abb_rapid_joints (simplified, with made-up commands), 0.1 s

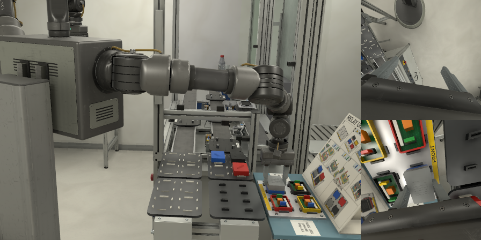R joints 85 56 -112 70 -64 6 77, 520 -545 32, 0 0 -100, -49 87 0, 55. L joints -19 142 49 127 -67 47 169, 376 292 437, 0 0 -100, 0 100 0, 110. Torso joints 937. Base. Camera -732 -927 598, 82 51 -26, 54 -84 2
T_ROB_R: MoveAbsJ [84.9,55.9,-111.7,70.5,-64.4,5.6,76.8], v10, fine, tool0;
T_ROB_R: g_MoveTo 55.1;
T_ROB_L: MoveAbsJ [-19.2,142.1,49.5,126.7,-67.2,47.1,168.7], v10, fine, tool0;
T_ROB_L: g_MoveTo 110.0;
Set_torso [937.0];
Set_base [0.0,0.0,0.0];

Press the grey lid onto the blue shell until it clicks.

T_ROB_R: MoveAbsJ [85.3,56.2,-111.5,71.1,-65.0,5.5,77.0], v30, fine, tool0;
T_ROB_R: g_MoveTo 45.5;
T_ROB_L: MoveAbsJ [-19.1,142.0,49.5,126.9,-67.2,47.1,168.7], v10, fine, tool0;
Set_base [-0.1,0.0,0.0];
